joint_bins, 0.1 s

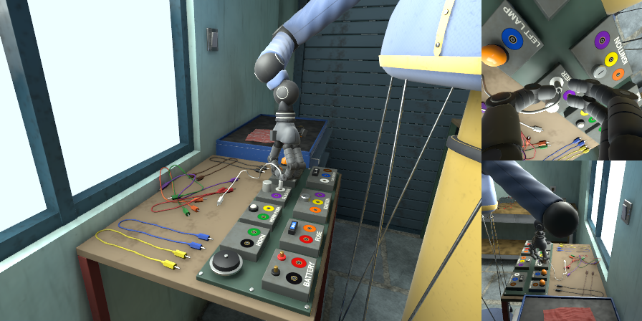R joints 40 61 -81 132 -65 -37 38, 378 -230 75, 2 18 -98, -33 93 17, 18, tips 0 -21 159, 15 19 160, -15 20 160. Torso joints 926. Base. Camera 600 580 453, -10 -93 -36, -99 10 1

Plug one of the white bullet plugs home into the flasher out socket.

129 127 129 128 126 132 128 30 128 128 128 128 128 128 128 128 128 128 128 128 128
